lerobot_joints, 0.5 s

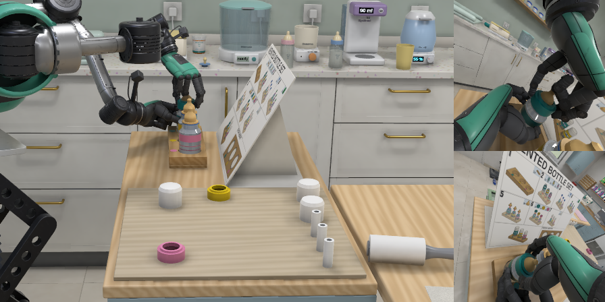R joints 92 4 -93 62 62 -111 128, 563 -44 114, 0 1 -100, 28 -96 -1, 44, tips 15 17 124, 24 76 125, 6 76 125, -10 43 56, -22 42 51. L joints 101 0 -134 96 -157 85 32, 558 -41 65, 80 -48 -36, -51 -86 -1, 49, tips 15 -15 124, 24 -79 125, 6 -79 125, -10 -43 56, -22 -42 51. Torso joints 313. Base. Camera -542 -1703 642, 57 76 -32, 80 -59 2
{"right_j1.pos": 92.2, "right_j2.pos": 4.0, "right_j3.pos": -92.8, "right_j4.pos": 62.2, "right_j5.pos": 61.8, "right_j6.pos": -110.7, "right_j7.pos": 127.7, "right_grip.pos": 46, "right_thumb_x.pos": 14.8, "right_thumb_y.pos": 16.8, "right_thumb_z.pos": 124.3, "right_index_x.pos": 24.2, "right_index_y.pos": 76.1, "right_index_z.pos": 125.2, "right_middle_x.pos": 6.0, "right_middle_y.pos": 76.4, "right_middle_z.pos": 124.9, "right_ring_x.pos": -10.0, "right_ring_y.pos": 42.5, "right_ring_z.pos": 56.3, "right_little_x.pos": -21.7, "right_little_y.pos": 41.5, "right_little_z.pos": 51.4, "left_j1.pos": 100.6, "left_j2.pos": -0.1, "left_j3.pos": -134.4, "left_j4.pos": 95.9, "left_j5.pos": -157.4, "left_j6.pos": 85.0, "left_j7.pos": 31.7, "left_grip.pos": 51, "left_thumb_x.pos": 14.8, "left_thumb_y.pos": -15.1, "left_thumb_z.pos": 124.3, "left_index_x.pos": 24.0, "left_index_y.pos": -79.5, "left_index_z.pos": 125.3, "left_middle_x.pos": 6.2, "left_middle_y.pos": -79.2, "left_middle_z.pos": 125.0, "left_ring_x.pos": -10.4, "left_ring_y.pos": -43.0, "left_ring_z.pos": 55.9, "left_little_x.pos": -21.8, "left_little_y.pos": -41.5, "left_little_z.pos": 51.1, "t1.pos": 313.1, "forward.pos": 0.0, "left.pos": 0.0, "turn_left.pos": 0.0}

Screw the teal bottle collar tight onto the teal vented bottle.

{"right_j1.pos": 93.4, "right_j2.pos": -2.9, "right_j3.pos": -95.8, "right_j4.pos": 48.5, "right_j5.pos": 69.5, "right_j6.pos": -113.7, "right_j7.pos": 136.7, "right_grip.pos": 31, "right_thumb_x.pos": 16.1, "right_thumb_y.pos": 27.8, "right_thumb_z.pos": 122.3, "right_index_x.pos": 23.2, "right_index_y.pos": 71.1, "right_index_z.pos": 124.2, "right_middle_x.pos": 6.0, "right_middle_y.pos": 71.3, "right_middle_z.pos": 123.9, "right_ring_x.pos": -10.5, "right_ring_y.pos": 42.1, "right_ring_z.pos": 56.7, "right_little_x.pos": -21.1, "right_little_y.pos": 40.6, "right_little_z.pos": 52.2, "left_j1.pos": 100.6, "left_j2.pos": 0.0, "left_j3.pos": -134.4, "left_j4.pos": 96.0, "left_j5.pos": -157.4, "left_j6.pos": 85.0, "left_j7.pos": 31.8, "left_grip.pos": 36, "left_thumb_x.pos": 17.3, "left_thumb_y.pos": -42.0, "left_thumb_z.pos": 118.5, "left_index_x.pos": 22.6, "left_index_y.pos": -65.7, "left_index_z.pos": 123.3, "left_middle_x.pos": 6.1, "left_middle_y.pos": -66.1, "left_middle_z.pos": 121.7, "left_ring_x.pos": -10.1, "left_ring_y.pos": -42.5, "left_ring_z.pos": 55.9, "left_little_x.pos": -21.4, "left_little_y.pos": -41.5, "left_little_z.pos": 51.1, "t1.pos": 313.1, "forward.pos": -0.1, "left.pos": -0.1, "turn_left.pos": 0.0}
